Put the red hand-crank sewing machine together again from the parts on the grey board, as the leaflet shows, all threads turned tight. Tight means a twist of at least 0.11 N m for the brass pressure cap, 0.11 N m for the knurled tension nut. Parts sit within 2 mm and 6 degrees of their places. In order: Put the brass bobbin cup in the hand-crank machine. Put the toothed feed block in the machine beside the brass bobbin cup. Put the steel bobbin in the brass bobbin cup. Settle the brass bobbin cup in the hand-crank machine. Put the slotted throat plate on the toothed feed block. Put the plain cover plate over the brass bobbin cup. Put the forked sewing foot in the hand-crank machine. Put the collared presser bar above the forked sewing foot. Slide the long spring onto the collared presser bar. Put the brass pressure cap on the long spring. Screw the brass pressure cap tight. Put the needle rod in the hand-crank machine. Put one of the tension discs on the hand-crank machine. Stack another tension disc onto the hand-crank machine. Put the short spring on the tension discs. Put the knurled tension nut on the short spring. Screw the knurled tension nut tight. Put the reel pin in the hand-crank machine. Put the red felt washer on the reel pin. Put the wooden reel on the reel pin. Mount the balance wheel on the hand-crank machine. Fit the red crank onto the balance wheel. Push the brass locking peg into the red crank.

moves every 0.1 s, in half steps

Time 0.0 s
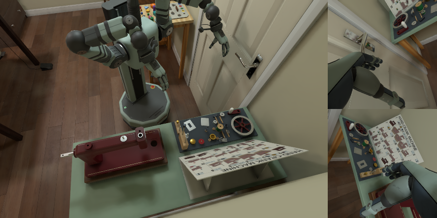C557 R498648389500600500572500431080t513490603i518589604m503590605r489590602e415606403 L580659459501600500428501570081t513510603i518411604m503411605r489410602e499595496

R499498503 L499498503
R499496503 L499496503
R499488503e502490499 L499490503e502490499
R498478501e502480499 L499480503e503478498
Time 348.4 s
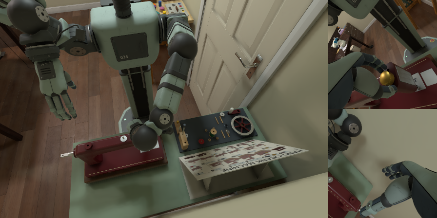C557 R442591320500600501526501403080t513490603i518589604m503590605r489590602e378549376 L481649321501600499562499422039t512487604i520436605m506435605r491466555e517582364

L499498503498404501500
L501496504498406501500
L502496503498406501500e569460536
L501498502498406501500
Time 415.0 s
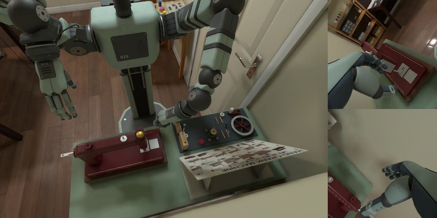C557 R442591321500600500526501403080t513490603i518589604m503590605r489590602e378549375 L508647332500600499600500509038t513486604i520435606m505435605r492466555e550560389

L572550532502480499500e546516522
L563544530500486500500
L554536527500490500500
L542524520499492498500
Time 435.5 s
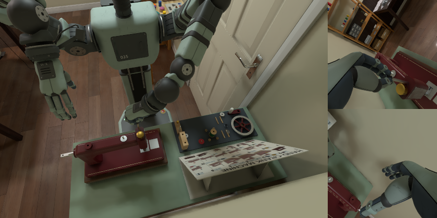C557 R442591321500600501526501403080t513490603i518589604m503590605r489590602e378549375 L479632326496600495600504507003t513469604i520454605m505452605r491463547e538556386

L501542502
L501540502
L499540503t502489496i498504499m500508496
L499534503
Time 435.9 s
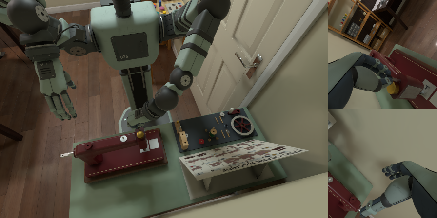C557 R442591320500600500526501403080t513490603i518589604m503590605r489590602e378549375 L479642326496600495600504507003t513469604i520454605m505452605r491463547e537559382

L501524502
L502512503
hold
hold
hold
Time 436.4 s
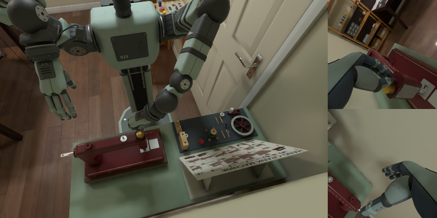C557 R442591321500600500526501403080t513490603i518589604m503590605r489590602e378549375 L479644326496600495600504507003t514469604i519453605m505453605r491463547e537561381

L501500502
L501504502
L499506503t500490496
L501506504
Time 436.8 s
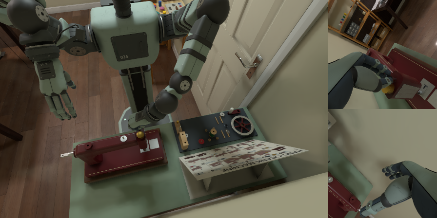C557 R442591320500600500526501403080t513490603i518589604m503590605r489590602e378549375 L479646326496600495600504507003t514469604i519453605m505453605r491463547e537561380

L501504504
L501502502
hold
hold
L501498504
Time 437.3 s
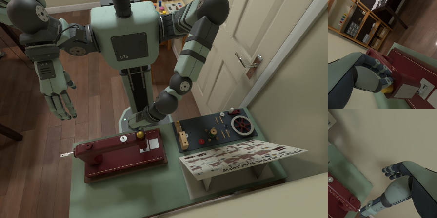C557 R442591321500600500526501403080t513490603i518589604m503590605r489590602e378549375 L479646326496600495600504507003t514469604i519454605m505453605r491463547e537562380

hold
Lt499489496
Lt499494498i500502499m500504498
Lt501500500i500500501m500501500
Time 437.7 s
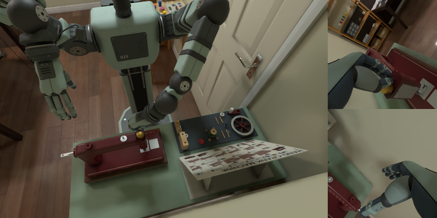C557 R442591321500600500526501403080t513490603i518589604m503590605r489590602e378549375 L479646326496600495600504507004t513470604i520454605m505453605r491463547e537562380

Lt500501500i500499500m500499500
hold
Lt500501500i500499499m500499500
Lm500498500
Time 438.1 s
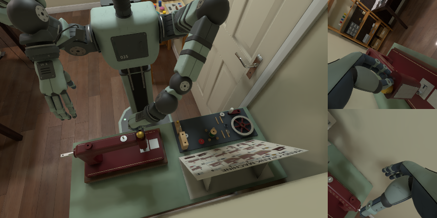C557 R442591321500600501526501403080t513490603i518589604m503590605r489590602e378549375 L479646326496600495600504507008t513472604i520452605m505451606r491463547e537562380

Lt500505500i500494500m500494500
Lt500506500i500492500m500493500r500501504
Lt499504500i500494500
Li500497500m500498500r500501504
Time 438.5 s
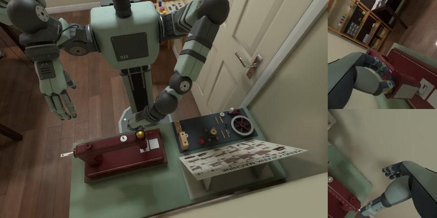C557 R442591321500600500526501403080t513490603i518589604m503590605r489590602e378549375 L479646326496600495600504507019t513477604i520445605m505444606r492464550e537562380

Lr500501504
Lr500501504
L501494502
L501486502r500501502
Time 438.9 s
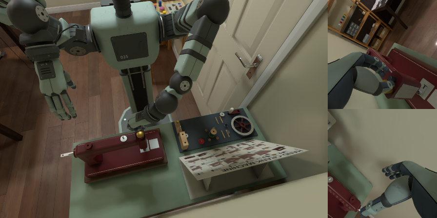C557 R442591320500600501526501403080t513490603i518589604m503590605r489590602e378549375 L479645326496600495600504507019t513477604i520445605m505444606r492465554e537561380

L501476502
L501468504
L501472504
hold
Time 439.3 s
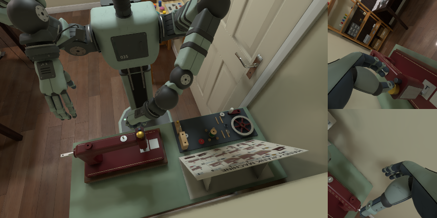C557 R442591321500600500526500403080t513490603i518589604m503590605r489590602e378549375 L479640327496600495600504507019t513477604i520445605m505444606r492466555e537559382

hold
hold
Lt500501500i500498500
Lt500508501i499490502m500506495
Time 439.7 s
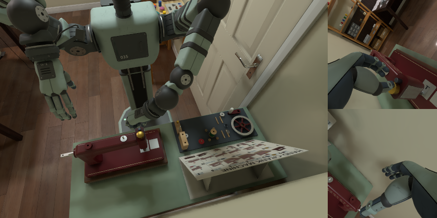C557 R442591320500600501526501403080t513490603i518589604m503590605r489590602e378549375 L479640326496600495600504507020t513477604i520444605m505445605r492466555e537559382

Lt500520502i498478502m499518480
Lt500529500i495472499m500519465
L501498502t500527498i494476497m500511465
Li496486497m500502479
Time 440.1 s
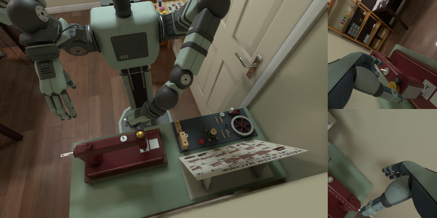C557 R442591321500600500526501403080t513490603i518589604m503590605r489590602e378549375 L479640326496600495600504507054t512505605i515414605m504464569r492466555e537559382

Li497494498m501501492
Lm501500496
hold
hold
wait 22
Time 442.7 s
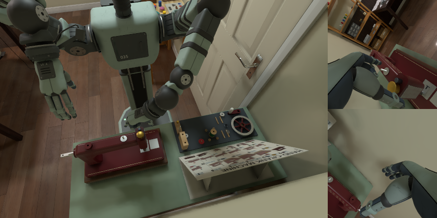C557 R442591321500600500526501403080t513490603i518589604m503590605r489590602e378549375 L479640326496600495600504507060t512510603i513412604m506463563r492466555e537559382

L503500505500498500500t500498501i500501500
L516502516500492500500t500492501i500504501
L533504528501486502500t500489497i500507499
L544506538502478503500t501489494i500508494e545492532
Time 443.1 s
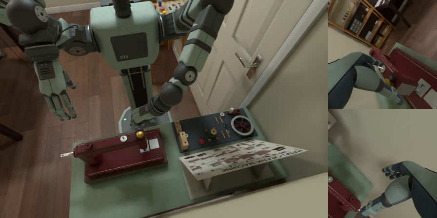C557 R442591320500600501526501403080t513490603i518589604m503590605r489590602e378549375 L484641330496600495599505515049t512504603i513420606m506463563r492466555e540557385

L550508539502472503500t501492494i500509490
L552514538504468502500i500508487
L549518534504466502500i500508491
L547520531504464502500i500509495
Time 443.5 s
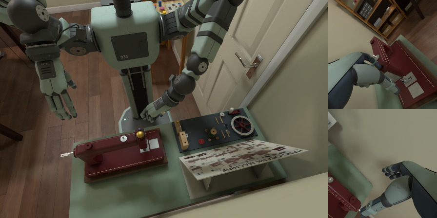C557 R442591321500600500526501403080t513490603i518589604m503590605r489590602e378549375 L495644338494600496591507540031t514491607i513431592m506463563r492466555e550556394

L542520527505464504500t498506491i500504498
L540524524505466504500t499501488i501503499
L538526521502466503500t499495491i500503500
L538528518502464503500t500491493
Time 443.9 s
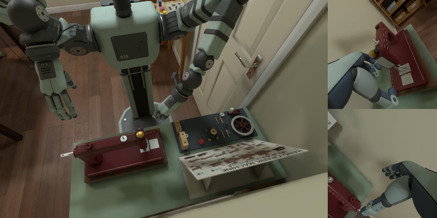C557 R442591321500600501526501403080t513490603i518589604m503590605r489590602e378549375 L504650343492600498577508563029t513492593i513436591m506463563r492466555e557557400

L537530516504462502500t501492497i500500501
L533532514504464502500t500499500i500503499m500500499
L531534513505466504500t500500499i500501500
L529536512505464504500t500497500i500501500
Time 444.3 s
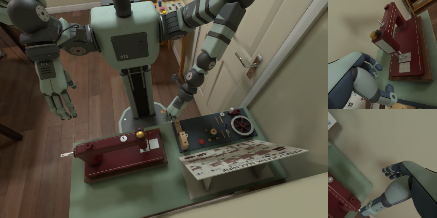C557 R442591321500600500526501403080t513490603i518589604m503590605r489590602e378549375 L512658345489599499556507583024t513487591i514439591m506463562r492466555e562560402

L530536509504464502500t500497499i500502500
L528536506502464503500t500495499i501505498m500500498r500500498
L528540506502464503500t500501500i500499500m500500501r500500501
L527540504504464502500t500501500i500498500r500500501
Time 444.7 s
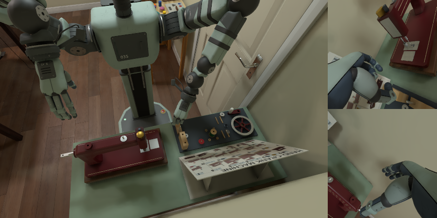C557 R442591321500600500526501403080t513490603i518589604m503590605r489590602e378549375 L518667346487599498531506595020t513484590i514440591m506463562r492466555e565564400

L528542503505464504500t501500500
L527544501503464505500
L529546500502466503500t500499500e509538477
L532548501504466502500e504540473
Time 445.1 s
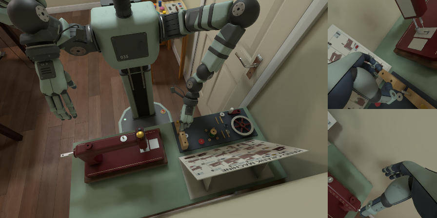C557 R442591321500600500526501403080t513490603i518589604m503590605r489590602e378549375 L525677346485599497504504600020t514484590i514438591m506463563r492466556e567571395

L532550498504466502500e504538473
L531548496502470503500
L529546497501474502500
L526540499503480501500
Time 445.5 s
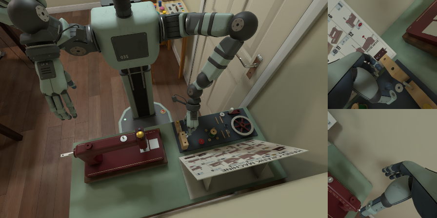C557 R442591321500600500526501403080t513490603i518589604m503590605r489590602e378549375 L531688345484599496482501598020t514484590i514438591m506463563r492466556e568580390

L520530501503486501500
L510518501500492500500
L503504501
hold
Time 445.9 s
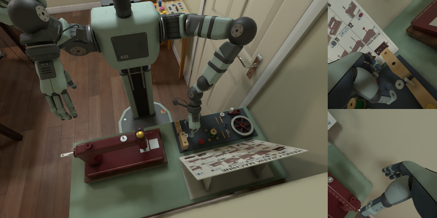C557 R442591321500600500526501403080t513490603i518589604m503590605r489590602e378549375 L534691345484599495477501597020t514484590i514438591m506463563r492466556e568583389

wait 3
L498498501
hold
L497498502
hold
hold
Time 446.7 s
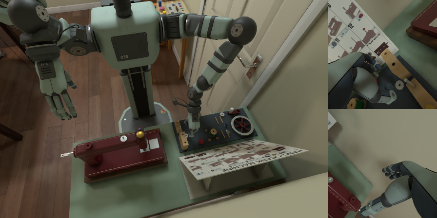C557 R442591321500600500526501403080t513490603i518589604m503590605r489590602e378549375 L533691345484599495477501597020t514484590i514438591m506463563r492466556e568583388

hold
L501502502
L501506502
L499508503
L498510501
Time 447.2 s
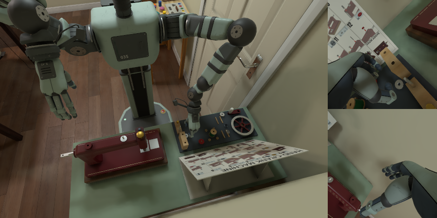C557 R442591321500600500526501403080t513490603i518589604m503590605r489590602e378549375 L534692345484599495477501597020t514484590i514438591m506463563r492466556e568584388

L498510501
L498510501
L499510503
L499510503
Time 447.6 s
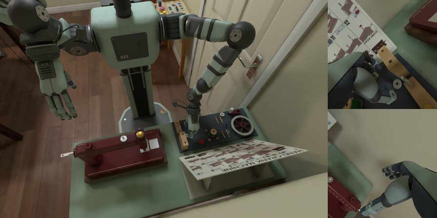C557 R442591321500600500526501403080t513490603i518589604m503590605r489590602e378549375 L533695345484599495477501597020t514484590i514438591m506463563r492466556e568587387

L501510502
L500508500
L499508503
L499510503
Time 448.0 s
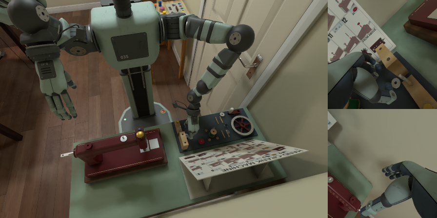C557 R442591321500600500526501403080t513490603i518589604m503590605r489590602e378549375 L533697345484599495477501597020t514484590i514438591m506463563r492466556e568589386

L499510503
L498510501
L500510500
L501510502
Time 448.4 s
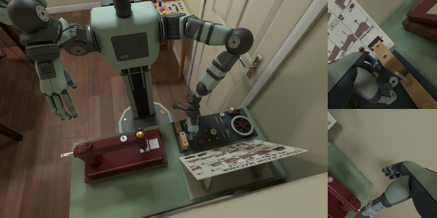C557 R442591321500600500526501403080t513490603i518589604m503590605r489590602e378549375 L533700344484599495477501597020t514484590i514438591m506463563r492466556e568591385

L499508503
L499510503
L498510501
L500510500
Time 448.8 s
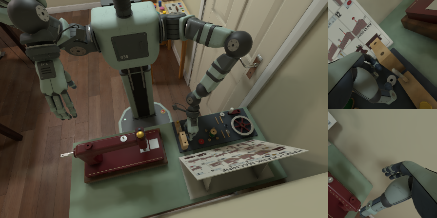C557 R442591321500600500526501403080t513490603i518589604m503590605r489590602e378549375 L533702345484599495477501597020t514484590i514438591m506463563r492466556e568593384

L499510503
L499510503
L499508503
L499508503
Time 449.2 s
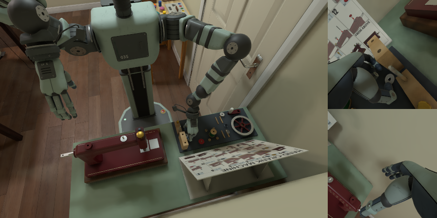C557 R442591321500600500526501403080t513490603i518589604m503590605r489590602e378549375 L534704345484599495477501597020t514484590i514438591m506463563r492466556e568595384

L501510502
L500510500
L498510501
L499510503
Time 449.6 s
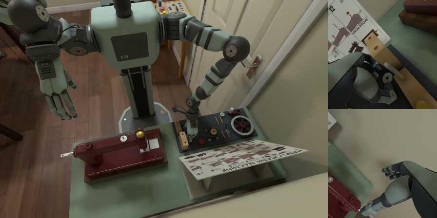C557 R442591321500600500526501403080t513490603i518589604m503590605r489590602e378549375 L534707344484599495477501597020t514484590i514438591m506463563r492466556e567598383

L499508503
L499506503
L498504501
L498504501
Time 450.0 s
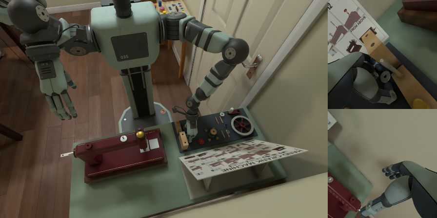C557 R442591321500600500526501403080t513490603i518589604m503590605r489590602e378549375 L534709344484599495477501597020t514484590i514438591m506463563r492466556e567599382

L499504503
L499498503
L501498502
hold
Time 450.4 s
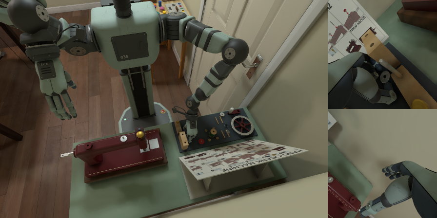C557 R442591321500600500526501403080t513490603i518589604m503590605r489590602e378549375 L534709344484599495477501597020t513484590i514438591m506463563r492466556e567599382

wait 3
Lt500499500i500501500
Lt501496500i500504500
Lt501495500i500505500
hold
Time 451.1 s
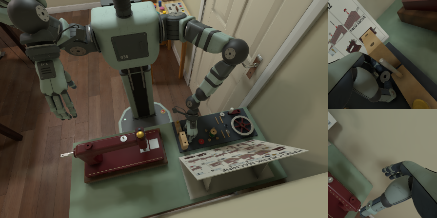C557 R442591321500600500526501403080t513490603i518589604m503590605r489590602e378549375 L534709344484599495477501597015t514480590i514442591m506463563r492466556e567599382

Lt500497500i500504500
Li500504500
Lt500498500i500504500
Lt500498500i500504500
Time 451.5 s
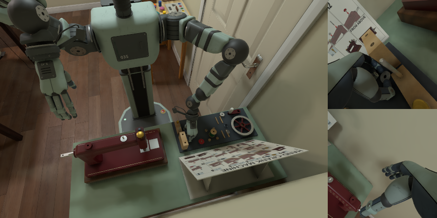C557 R442591321500600500526501403080t513490603i518589604m503590605r489590602e378549375 L534709344484599495477501597010t514477590i515446591m506463563r492466556e567599382

Lt500497500i500504500
Lt500500499i500501500
Lt500498498i500503498m500500498r500500498
L499502503t501497498i501503498m500500497
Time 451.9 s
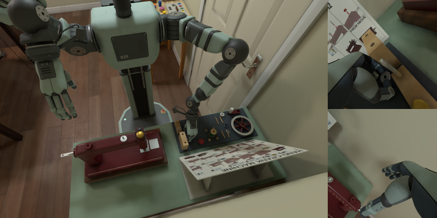C557 R442591321500600500526501403080t513490603i518589604m503590605r489590602e378549375 L534709344484599495477501597010t514477590i515447591m506463562r492466555e567599382

Lt501496499i501504498r500500497
Lm500500497
Lm500500497r500500498
Lr500500498
Lm500500497r500500498
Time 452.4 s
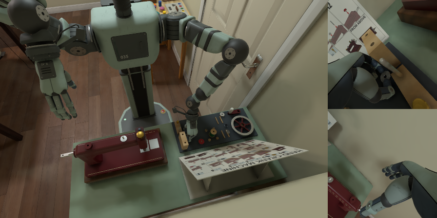C557 R442591321500600500526501403080t513490603i518589604m503590605r489590602e378549375 L534709345484599495477501597009t515477590i515446591m506463557r492466551e567599382

hold
Lm500500497r500500498
L498500501
L498488501
L498472501
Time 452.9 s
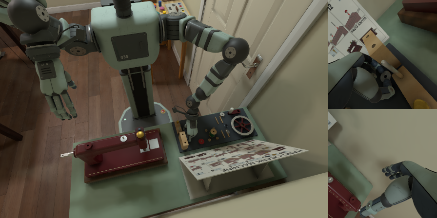C557 R442591320500600501526501403080t513490603i518589604m503590605r489590602e378549375 L534707345484599496477501597009t515477591i515446591m506463554r492466549e567598382

L498454501m500499500r500499499
L498440501
L497422502
L494408499
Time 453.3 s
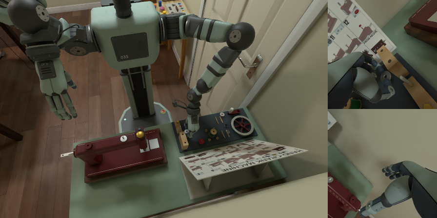C557 R442591321500600500526501403080t513490603i518589604m503590605r489590602e378549376 L533692344484599495477501597010t515477591i515446591m506462554r492465548e568587386

L491400497
L486396497
L479396494
L476396492e459414539
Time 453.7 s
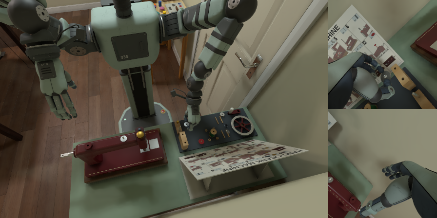C557 R442591321500600500526501403080t513490603i518589604m503590605r489590602e378549375 L530670343483599495477501597010t515477591i515446591m506462554r492465548e562566394

L468400488502504499500e457424540
L460402483502508499500
L451414480500510500500
L439422473500510500500
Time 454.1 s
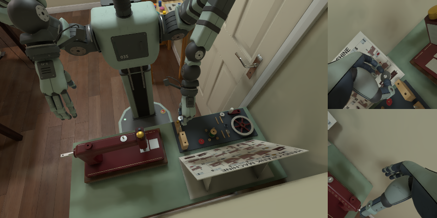C557 R442591321500600500526501403080t513490603i518589604m503590605r489590602e378549375 L520649339483599496482501598010t515477591i515446591m506462554r492465548e552551403

L426440468500512500500
L415458463500514500500
L408476460500516500500
L403492459500516500500
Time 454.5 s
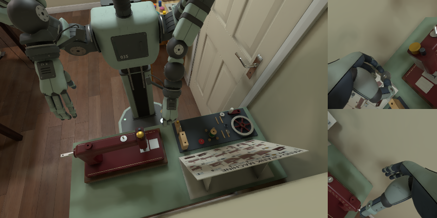C557 R442591321500600500526501403080t513490603i518589604m503590605r489590602e378549375 L501641330484599498493500600010t515477591i515446591m506462554r492465548e538546399

L402502462500516500500
L403504466499516503500
L409502472498514501500
L416500479498512501500
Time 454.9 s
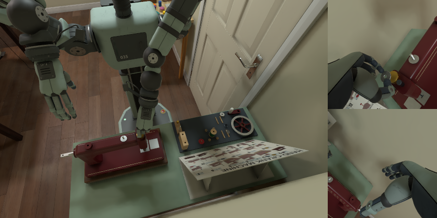C557 R442591320500600501526501403080t513490603i518589604m503590605r489590602e378549375 L479642322483599500504500600010t515477591i515446591m506462554r492465548e524548390

L422508484498508501500
L432518485500506500500
L447520485500506500500
L463518488
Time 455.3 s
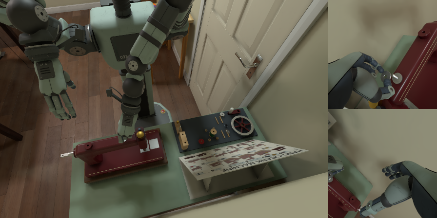C557 R442591320500600500526500403080t513490603i518589604m503590605r489590602e378549375 L465646318484599502509500600010t515477591i515446591m506462554r492465548e513553384

L482512495498502501500
L496502501
hold
hold
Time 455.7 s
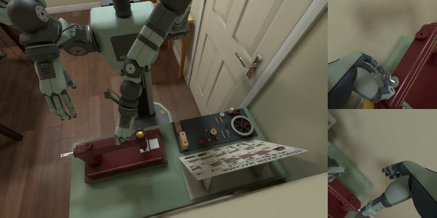C557 R442591321500600500526501403080t513490603i518589604m503590605r489590602e378549375 L463647318483599501510501599010t515477591i515446591m506462554r492465548e511554382

hold
hold
Lt499496498r500499500
L504500502
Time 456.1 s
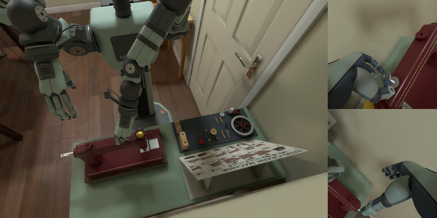C557 R442591320500600501526501403080t513490603i518589604m503590605r489590602e378549375 L463647318483599501510501599010t515477591i515446591m506462554r492465548e511554382

hold
hold
L502498503
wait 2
L502500503501500502500
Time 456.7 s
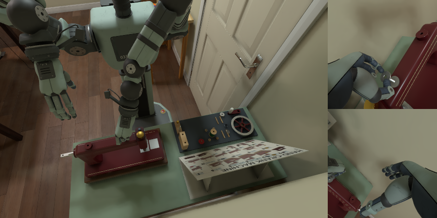C557 R442591321500600501526501403080t513490603i518589604m503590605r489590602e378549375 L464647318483599501510501599010t514477591i515446592m506462554r492464548e511554382

L501504504502500503500
L501504504502500503500
L502504503502500503500
L502504503
